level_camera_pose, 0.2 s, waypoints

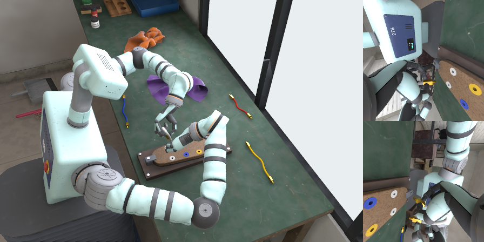R -40 964 767, -49 69 53, -73 0 -68, 2, tips 19 28 90, 16 48 92, 5 38 53. L -50 964 801, 26 69 -67, 93 0 37, 2, tips 15 -27 92, 22 -47 92, 6 -38 53. Base. Camera 1084, 0 74 67, 100 0 0
R490741442451569553427500432002t500500500i500500500m500500500 L488741450526569433593500537002t500500500i500500500m500500500 B500500500

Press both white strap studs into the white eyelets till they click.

R490745442448565556427500432000t499510495i501491494 L488745450528565429593500537000t501487492i495510494m500501501
